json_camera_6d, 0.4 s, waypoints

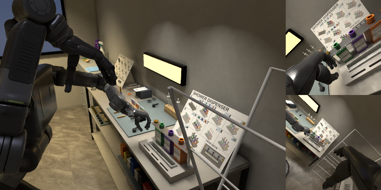R -147 -31 589, 2 93 38, 84 -22 50, 96, tips 15 -12 123, 21 106 124, 4 106 125, -13 107 122, -28 104 102. L 5 182 1172, 15 88 44, -88 33 -35, 17, tips 15 -31 124, 23 -62 125, 6 -63 125, -10 -40 66, -21 -39 60. Base. Camera 736, -2 -93 -37
{"right": {"position": [-0.147, -0.031, 0.589], "rotation": [-0.545, -0.304, 0.781, 0.838, -0.222, 0.499], "gripper": 0.096, "thumb": [0.015, -0.012, 0.123], "index": [0.021, 0.106, 0.124], "middle": [0.004, 0.106, 0.125], "ring": [-0.013, 0.107, 0.122], "little": [-0.028, 0.104, 0.102]}, "left": {"position": [0.005, 0.182, 1.172], "rotation": [0.454, 0.336, -0.825, -0.878, 0.329, -0.349], "gripper": 0.017, "thumb": [0.015, -0.031, 0.124], "index": [0.023, -0.062, 0.125], "middle": [0.006, -0.063, 0.125], "ring": [-0.010, -0.040, 0.066], "little": [-0.021, -0.039, 0.060]}, "base": [0.000, 0.000, 0.000]}

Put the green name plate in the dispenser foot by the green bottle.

{"right": {"position": [-0.147, -0.031, 0.590], "rotation": [-0.545, -0.302, 0.782, 0.838, -0.221, 0.499], "gripper": 0.096, "thumb": [0.015, -0.012, 0.123], "index": [0.021, 0.106, 0.124], "middle": [0.004, 0.106, 0.125], "ring": [-0.013, 0.107, 0.122], "little": [-0.028, 0.104, 0.102]}, "left": {"position": [-0.046, 0.115, 1.293], "rotation": [0.444, 0.339, -0.829, -0.888, 0.289, -0.357], "gripper": 0.017, "thumb": [0.015, -0.030, 0.125], "index": [0.023, -0.063, 0.125], "middle": [0.006, -0.063, 0.125], "ring": [-0.010, -0.040, 0.066], "little": [-0.021, -0.039, 0.060]}, "base": [0.000, 0.000, 0.000]}
